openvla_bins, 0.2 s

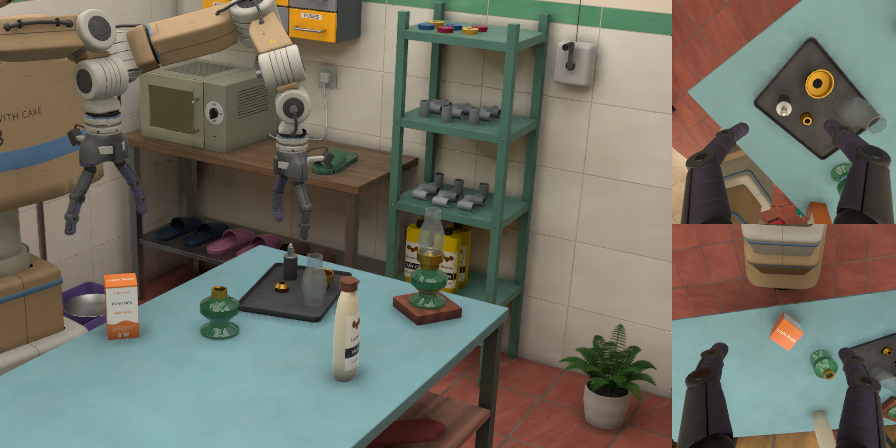R -385 -13 1756, -3 94 34, 66 -24 71, 126, tips 0 -74 146, 0 74 147. L -88 -3 2021, -3 94 34, 48 31 -82, 89, tips 0 55 146, 0 -50 147. Base. Camera 1542, 3 -94 -34

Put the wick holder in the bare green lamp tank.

128 128 128 128 128 128 255 128 128 128 128 128 128 128 129 128 128 128 128 171 128 129 128 128 118 128 128 128 128
